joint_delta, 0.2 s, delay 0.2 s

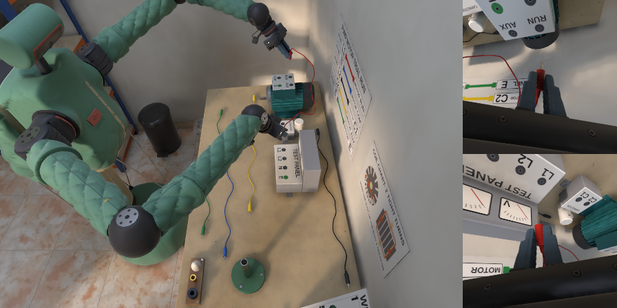R joints 100 41 -103 103 77 -49 24, 877 -71 992, 46 37 -81, -70 72 -7, 11. L joints 105 54 -102 99 80 -56 21, 924 307 1082, 57 -19 -80, 43 90 9, 11. Torso joints 622. Base. Camera 830 -833 1842, -13 61 -78, 99 5 -13

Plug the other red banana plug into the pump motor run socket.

R408509513511323603645489 L430524503532374616646489 T501 B500500500
